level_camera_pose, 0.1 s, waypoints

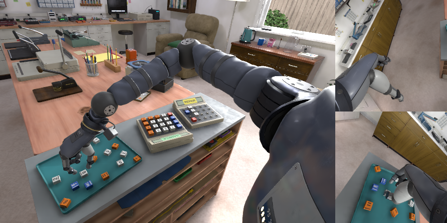R -242 466 367, 0 100 0, -84 0 -54, 14, tips 15 26 124, 15 67 125, 6 43 74, -10 40 66, -21 39 60. L -258 240 -26, 0 100 0, 98 0 -19, 96, tips 15 12 123, 21 -106 124, 4 -106 125, -13 -107 122, -28 -104 102. Base. Camera 534, 3 55 84, 100 -6 0
R440617342500600500416500446014t500500500i500500500m500500500r500500500l500500500 L436560243500600500598500481096t500500500i500500500m500500500r500500500l500500500 B500500500

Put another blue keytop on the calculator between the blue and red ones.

R436618338500600500420501439014r500501500 L436560244 B501500501
